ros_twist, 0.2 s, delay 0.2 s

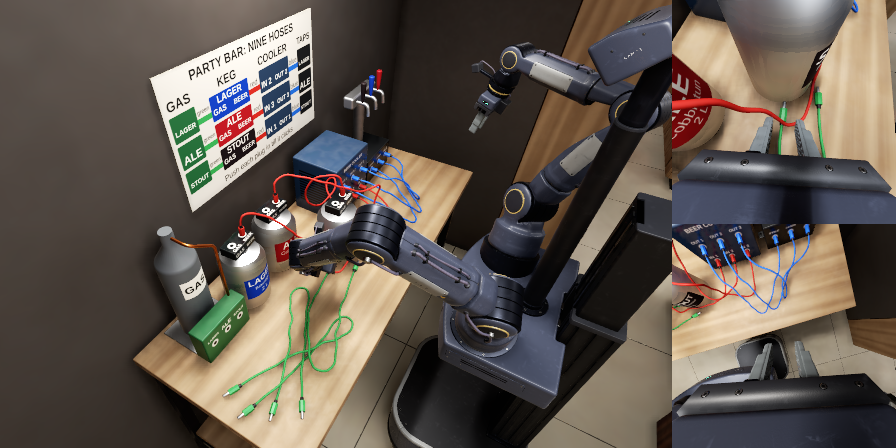R 277 -331 1163, 25 -5 -97, -21 -98 0, 31. L 528 136 852, 8 -61 -79, -99 -13 0, 31. Base. Camera 106 814 1759, 36 -64 -68, -86 -50 1

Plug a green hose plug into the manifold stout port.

right_twist: {linear: {x: -0.001, y: 0.004, z: 0.003}, angular: {x: 0.00, y: 0.00, z: 0.00}}
right_gripper: {position: 0.031}
left_twist: {linear: {x: 0.001, y: -0.003, z: -0.004}, angular: {x: 0.00, y: 0.00, z: 0.00}}
left_gripper: {position: 0.031}
cmd_vel: {linear: {x: 0.000, y: 0.000}, angular: {z: 0.00}}
